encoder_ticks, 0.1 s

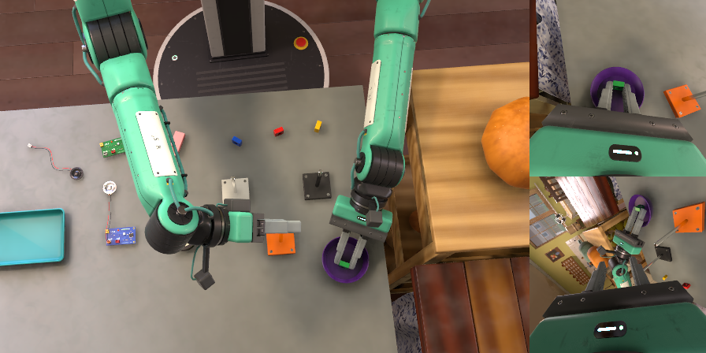R joints 34 -3 -12 66 -117 83 32, 677 37 1047, 1 87 -48, -29 -46 -84, 44. L joints 20 11 -22 69 -147 34 -20, 723 157 870, 70 -35 -63, -45 -89 0, 19. Torso joints 866. Camera 894 -16 2095, -28 3 -96, 12 99 -1
2439,2012,1909,2794,722,2997,2409,44,2273,2178,1799,2830,372,2435,1822,19,866

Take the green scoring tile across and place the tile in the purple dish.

2440,2012,1909,2793,722,2997,2408,44,2274,2177,1797,2824,374,2431,1820,0,866
